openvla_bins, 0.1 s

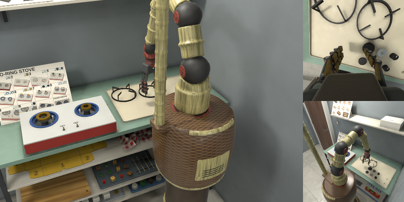R -11 -80 1887, -2 84 54, 73 -36 58, 76. Base. Camera 1079, 1 -84 -55

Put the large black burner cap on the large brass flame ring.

142 127 136 127 124 125 147 128 128 128
